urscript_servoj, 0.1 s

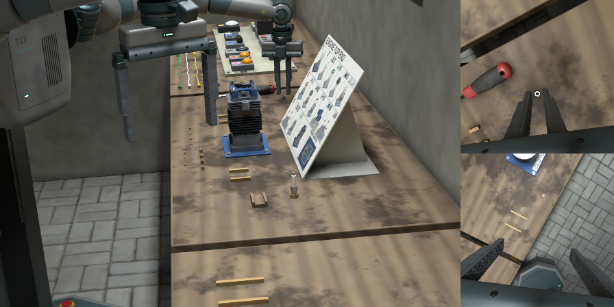R joints 116 35 -107 52 -72 102 -125, 732 -403 349, 0 0 -100, -64 -77 0, 128. L joints 65 86 -77 64 -86 79 -100, 425 820 29, 0 0 -100, 98 22 0, 20. Torso joints 659. Base. Camera 1329 -1380 734, -42 83 -36, 90 43 -6
servoj([2.0317, 0.6180, -1.8702, 0.9076, -1.2577, 1.7773, -2.1756]) # right
rq_move(0) # right
servoj([1.1291, 1.5021, -1.3382, 1.1247, -1.5050, 1.3701, -1.7411]) # left
rq_move(215) # left
set_torso([0.659])
set_base([0.000, 0.000, 0.0000])

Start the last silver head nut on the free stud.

servoj([1.1145, 1.4960, -1.3446, 1.1173, -1.4968, 1.3499, -1.7371]) # left
set_base([0.000, 0.000, 0.0001])
